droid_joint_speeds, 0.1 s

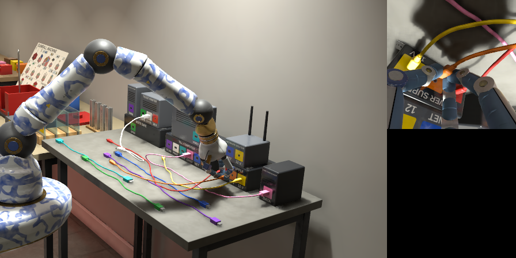R joints 27 37 -2 87 29 37 -148, 632 -235 45, 45 6 -89, -16 99 -1, 4, tips 0 -20 145, 1 1 146, -7 0 149. Torso joints 414. Base. Camera -424 -1419 653, 59 75 -28, 80 -60 6

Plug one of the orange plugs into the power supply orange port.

[-0.03, 0.07, -0.01, -0.18, -0.08, 0.14, -0.02, 0.74, 0.000, 0.000, 0.000, 0.000, 0.000, 0.000, 0.000, 0.000, 0.000, 0.000, 0.000, 0.000, 0.00]
